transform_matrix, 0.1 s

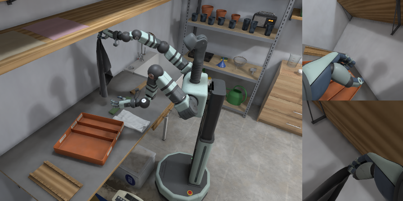R 758 -146 1442, 78 -7 -62, 62 -6 78, 0, tips 15 44 100, 18 48 105, 4 43 104, -10 41 103. L 554 161 1160, 86 -49 -12, -49 -87 1, 44, tips 12 -11 105, 18 -68 105, 4 -68 106, -11 -68 102. Base. Camera 110 1200 2039, 15 -77 -62, -98 -21 3
right matrix: 0.094 0.618 0.781 0.758 0.996 -0.060 -0.072 -0.146 0.002 0.784 -0.621 1.442; gripper: 0.000; thumb: 0.015 0.044 0.100; index: 0.018 0.048 0.105; middle: 0.004 0.043 0.104; ring: -0.010 0.041 0.103
left matrix: 0.110 -0.494 0.862 0.554 -0.056 -0.869 -0.491 0.161 0.992 0.006 -0.123 1.160; gripper: 0.044; thumb: 0.012 -0.011 0.105; index: 0.018 -0.068 0.105; middle: 0.004 -0.068 0.106; ring: -0.011 -0.068 0.102
base: 0.000 0.000 0.000

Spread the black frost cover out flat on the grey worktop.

right matrix: 0.094 0.617 0.781 0.758 0.996 -0.060 -0.073 -0.145 0.002 0.785 -0.620 1.443; thumb: 0.017 0.066 0.085; index: 0.017 0.027 0.095; middle: 0.004 0.037 0.099
left matrix: 0.109 -0.494 0.862 0.554 -0.057 -0.869 -0.491 0.160 0.992 0.005 -0.123 1.161
base: 0.001 0.001 -0.001
